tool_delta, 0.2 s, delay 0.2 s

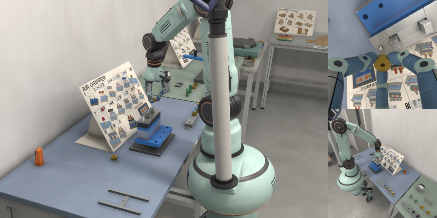R -27 583 1410, 0 100 1, -99 1 -17, 18, tips 0 -17 146, 15 9 147, -15 8 146. Base. Camera 768, 1 41 91, 100 -3 0

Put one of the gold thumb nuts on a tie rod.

R578541475499501500485t500511495i485492492m515492492 B500500500
